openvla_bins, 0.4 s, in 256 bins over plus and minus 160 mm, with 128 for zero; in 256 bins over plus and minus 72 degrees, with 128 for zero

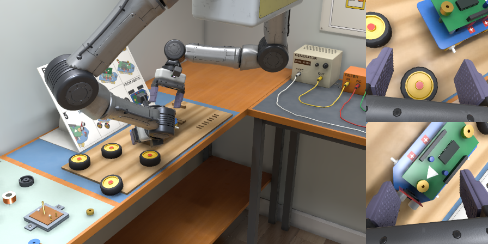R -60 -69 1727, -20 98 -6, -89 -20 -40, 80. L -107 41 1571, -28 23 93, 93 -17 32, 82. Base. Camera 1672, -1 -90 -44

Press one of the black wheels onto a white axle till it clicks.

123 131 121 142 88 122 216 129 140 125 128 120 124 223 128 128 128
